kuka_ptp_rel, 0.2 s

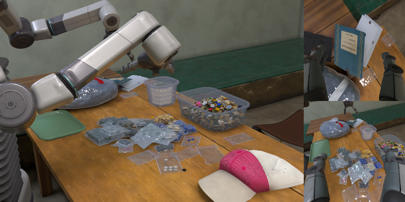R joints 57 23 -24 97 88 -84 35, 684 -52 258, -6 87 -48, 100 6 -2, 126, tips 0 -75 146, 12 74 147, -12 74 147. L joints 33 43 9 92 -163 95 -25, 615 592 135, 9 42 -90, 97 -26 -2, 126, tips 0 75 145, 12 -74 147, -12 -74 147. Torso joints 46. Camera 549 -1233 590, 11 93 -34, 99 -13 -4

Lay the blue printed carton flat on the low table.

R: PTP_REL {A1 -0.07, A2 0.00, A3 -0.01, A4 0.00, A5 -0.01, A6 0.03, A7 -0.06}
L: PTP_REL {A1 2.08, A2 0.54, A3 -2.05, A4 -2.80, A5 0.21, A6 0.07, A7 1.22}
